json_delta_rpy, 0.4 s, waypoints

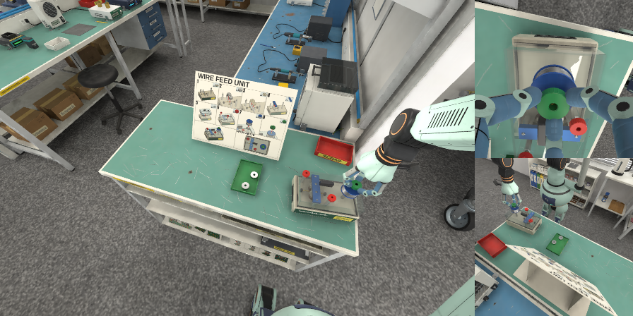R 428 -41 978, 0 0 -100, -95 32 0, 26, tips 0 -22 146, 17 11 146, -17 10 146. Base. Camera 41 233 1525, 55 18 -82, 31 -95 0

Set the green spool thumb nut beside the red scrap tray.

{"arm": {"position": {"x": -0.1, "y": 0.1, "z": 5.3}, "rotation": {"roll": 0.0, "pitch": 0.0, "yaw": -0.2}, "grip": 0.08, "thumb": {"thumb_x": 0.0, "thumb_y": 7.2, "thumb_z": -2.1}, "index": {"index_x": -9.9, "index_y": -6.2, "index_z": -5.0}, "middle": {"middle_x": 9.3, "middle_y": -4.9, "middle_z": -4.1}}}
